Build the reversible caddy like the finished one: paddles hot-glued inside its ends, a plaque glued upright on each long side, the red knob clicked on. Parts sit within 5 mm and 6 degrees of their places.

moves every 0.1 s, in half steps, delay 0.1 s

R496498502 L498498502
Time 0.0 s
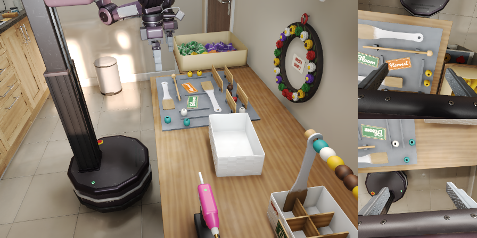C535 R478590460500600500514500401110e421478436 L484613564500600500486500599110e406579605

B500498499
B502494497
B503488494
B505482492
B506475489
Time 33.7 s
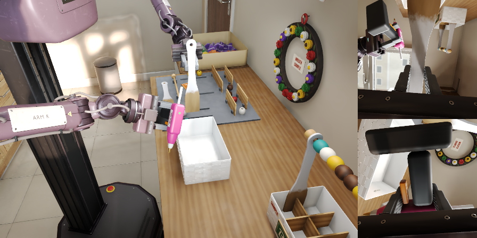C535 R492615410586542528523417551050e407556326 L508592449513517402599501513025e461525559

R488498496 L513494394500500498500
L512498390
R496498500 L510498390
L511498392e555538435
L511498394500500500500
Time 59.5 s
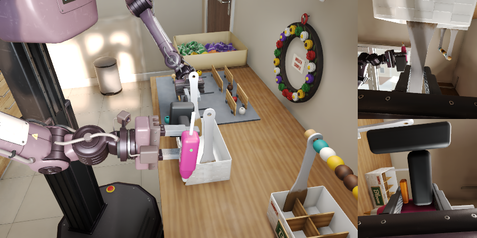C535 R506593356597515517515401501050e405525311 L509621447513499401599500513024e455557544

hold
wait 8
L498498502500500500516
hold
hold
hold
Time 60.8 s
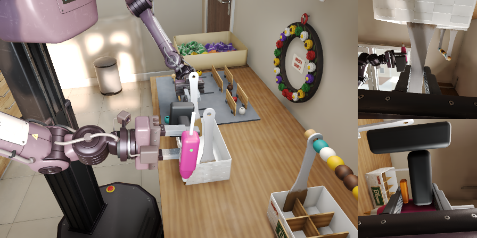C535 R506593356597515517515401501050e405525311 L509622448513499401599500513026e455557544

hold
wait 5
L496500502
hold
hold
L498498502
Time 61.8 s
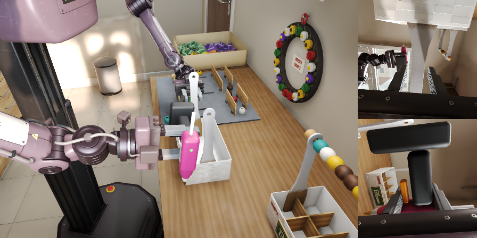C535 R506593356597515517515401501050e405525311 L509622448513499401599500513040e455557544

hold
L498498504
L498492510
L496484520
L498478536504500500500
L505474550512496500490
L519480556528488504500
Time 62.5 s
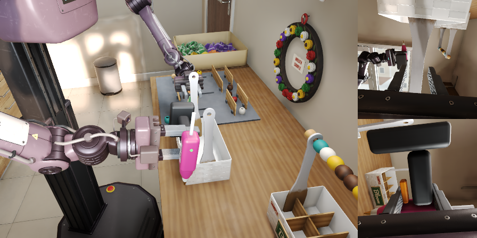C535 R506593356597515517515401501050e405525311 L509618454513502401599499513040e453550551

L535492554544482507500
L552506531556476511500
L562518505566474515500e526454512
L568528477574482519500e552488481
L567534459578492523500e581524445
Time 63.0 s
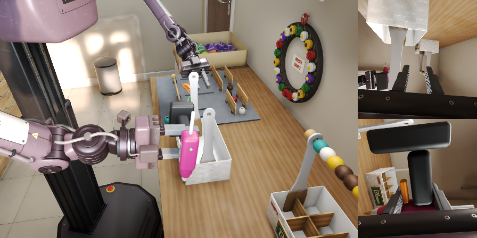C535 R506593357597515517515401501050e406525311 L522620462528551419595498532030e459536556

L557536443574504523500e609542404
L547536437570514523500e626538366
L529534428564518521500e626518338
L511532420558518517500e608500321
L497530416552516513500e581488309
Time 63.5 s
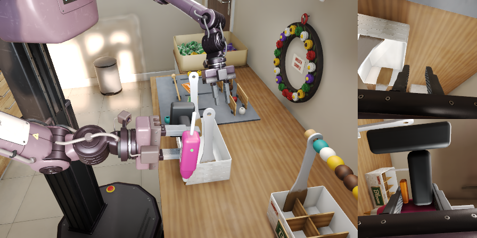C535 R506593356597515517515401501050e405525311 L536630444509594467598499522030e489543520

L481530412544512509500e547490307
L473528418534508508500
L473520440522506504500
L482510466512502502500
L490504490
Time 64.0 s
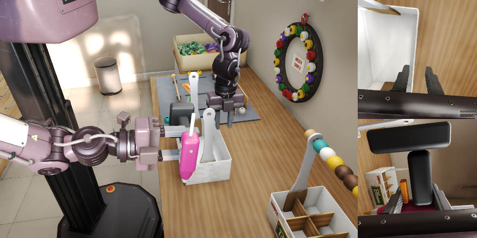C535 R506593355597515517515401501050e405525311 L531637423500600499599500512030e494541482

L496502500500500500500
hold
hold
L496504502
L496512502
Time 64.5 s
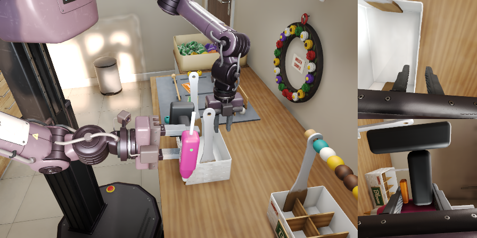C535 R506593356597515517515401501050e405525311 L531638422500600500599500513030e494542480

L496520502
L498524504
L498524504
L498522502
L496516502
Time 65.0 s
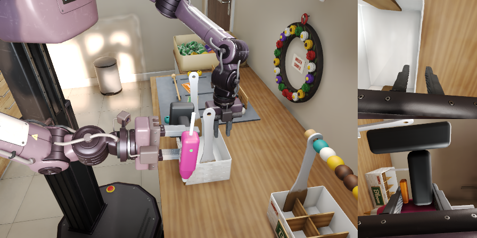C535 R506593356597515517515401501050e405525311 L531644422500600500599500513030e491544477

L496508502
L498502504
hold
hold
L496498502500500500470
hold
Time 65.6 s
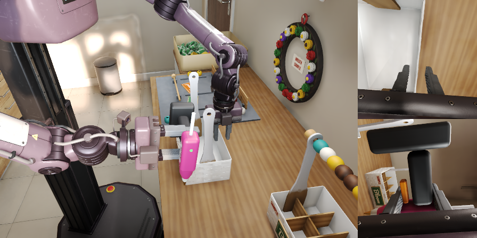C535 R506593356597515517515401501050e405525311 L531646422500600500599500513030e491545476

hold
hold
hold
hold
hold
hold
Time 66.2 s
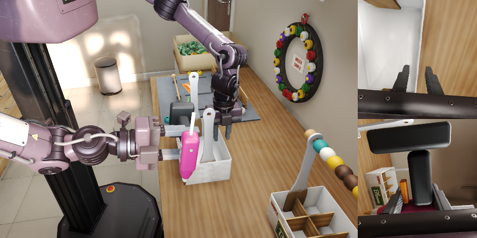C535 R506593356597515517515401501050e405525311 L531646422500600500599500513009e491545476

hold
hold
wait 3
L498496504
L498496506
L496496506
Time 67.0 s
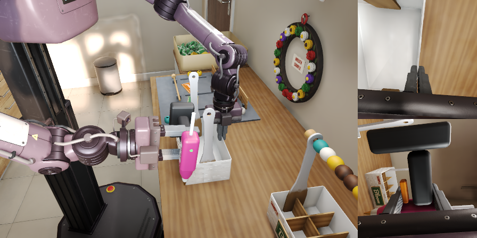C535 R506593356597515517515401501050e405525311 L531646422500600500599500513002e491545476

hold
hold
hold
L496494500500502500500
L494492498500506500500
L488490490500516500500
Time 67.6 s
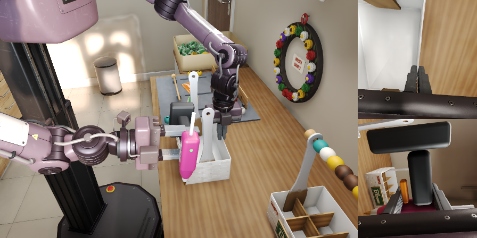C535 R506593356597515517515401501050e405525311 L530646421500600501600500509002e491545477

L480490480500528500500
L468490466498542500500
L461490459498552498500
L461482461496554492500
L464472468494548482500
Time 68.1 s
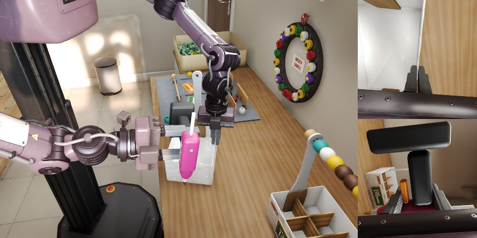C535 R506593356597515517515401501050e405525311 L523643412504600498595496469002e491543475

L468464484488540472500
L472454492482536466500e515498586
L472452498476534464500
L468452498472534464500
L468456502470536464500
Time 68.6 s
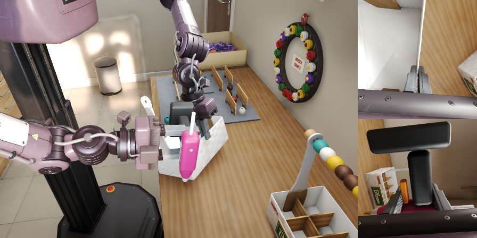C535 R506593356597515517515401501050e405525311 L515632409532591474571459443002e495541499

L468460506468536466500
L468468512464534470500e485482590
L470472516462534473500e475496582
L474478520460534475500
L478484524458534475500
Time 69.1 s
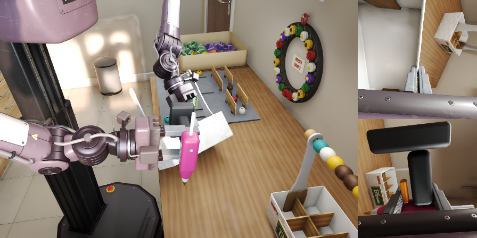C535 R506593356597515517515401501050e405525311 L506623413538561430531420448002e491537523

L482490526456536477500e461526549
L486494528454536479500e457538541
L490502532454534483500e460544521
L494510534452532487500e466552496
L494514532456530491500e472558476
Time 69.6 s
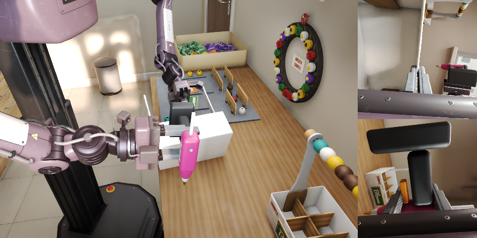C535 R506593356597515517515401501050e405525311 L504624421517517403504401484002e480547530

L494514526464528492500
L496512518476520494500
L496510510486510498500
L496506504
L498504502498500498500
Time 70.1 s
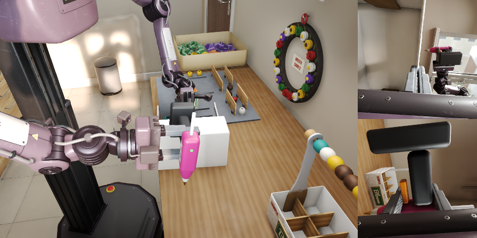C535 R506593356597515517515401501050e405525311 L504628424505501400501400499002e475559524

hold
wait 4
L498498500
hold
hold
L500500502500500500524
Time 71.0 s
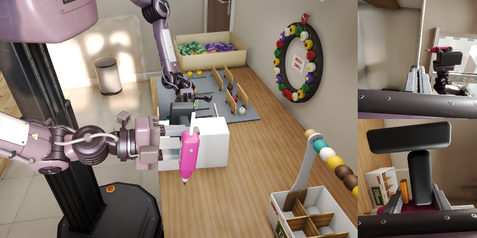C535 R506593356597515517515401501050e405525311 L504628424505500400500400500002e474559523

hold
hold
hold
hold
hold
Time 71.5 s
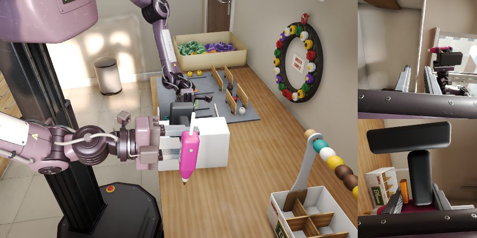C535 R506593356597515517515401501050e405525311 L504628424505500400500400500026e474560523

hold
L496498508
L496498516
L496500534502500504500
L499500556506500508538
R498496506 L499504578516498520500
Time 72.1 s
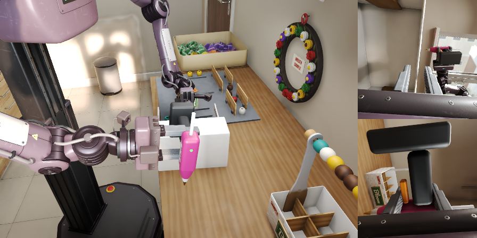C535 R506593356597515517515401501050e405525311 L504629431505503400503400497026e474557528

R498496508 L501510598528496534500
R502494524 L506516612539492545500
R507492542 L508522620545486551500
R509488564 L508524624549478553500
R513486582e546530513 L506522626549472553500e467424562
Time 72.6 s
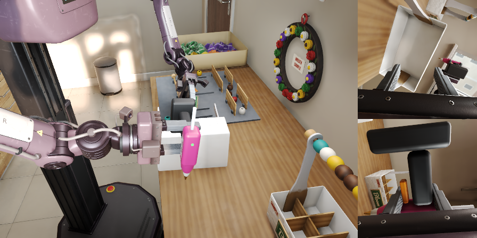C535 R507593363597515517515401501050e409529312 L506633459507537407541415468064e473534548

R515486590 L506522628549466551500e459440553
R515486592 L506522628549462547500
R513490594 L504522628547456545500
R513490592 L502522628545450541500
R513488592 L502522628545448537500
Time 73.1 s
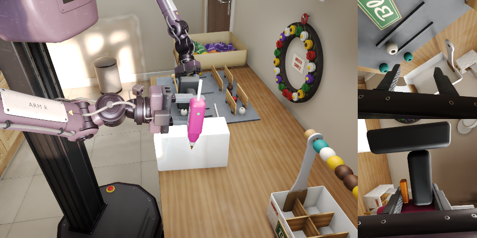C535 R513590391597515517515401501050e424541319 L507640498509580441589467468064e462520559

R515488592e559546549 L502522628542446535500
R515492590e559546555 L500526628542444531500
R517494590e551546561 L500528628542442527500
R513500586e543544565 L500530622540444521500
R511508576e535540564 L500534610538448515500
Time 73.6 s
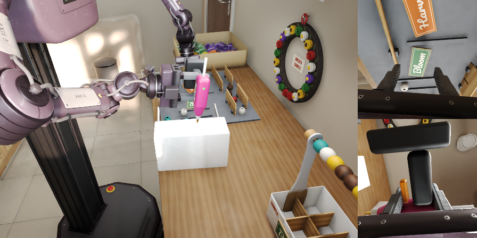C535 R518588416597515517515401501050e438554335 L508647534504598481599499515064e461518560

R507512558e525532552 L497532584532458510500
R502510536 L497522554522472504500
R498504516 L498510526514486502500e518504488
L498502508
hold
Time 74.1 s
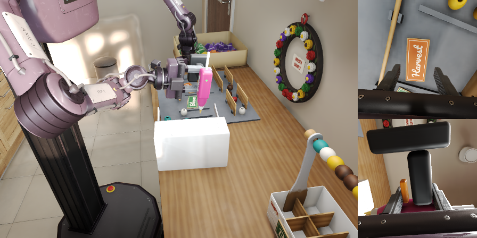C535 R520591426597515517515401501050e441559344 L507653548501600500593499537064e465521558

hold
hold
R498498500
hold
L496498496
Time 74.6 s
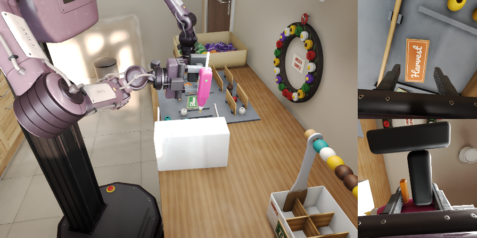C535 R520591426597515517515401501050e442559344 L507653548501600500593499537064e465521558

hold
hold
hold
L498504500
L498514498500498500500
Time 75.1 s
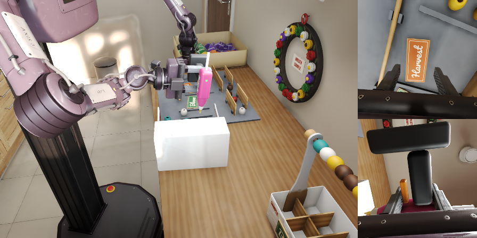C535 R520591426597515517515401501050e441559344 L507654548501600500593499537064e465521558

L496524498
L496528498
L496528498
L498524498
L498516498500500500500
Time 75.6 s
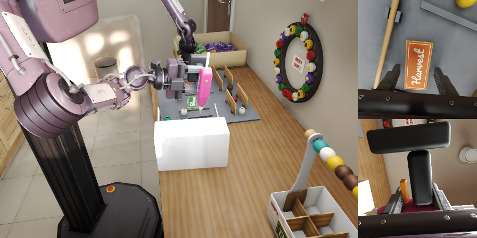C535 R520591426597515517515401501050e441559344 L507662548501600500593499538064e468526554

L498510498
hold
hold
L498498500500500500476
hold
hold
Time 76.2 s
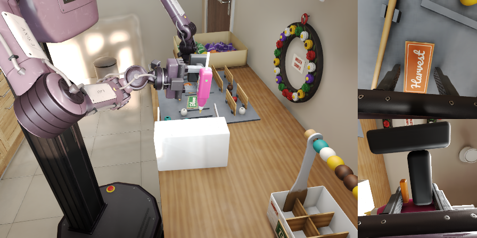C535 R520591426597515517515401501050e441559344 L507663548501600500592499538064e469528553

hold
hold
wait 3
R498502498 L496492498
R498506498 L498484496500502500500
R496514498 L500470486498510500500
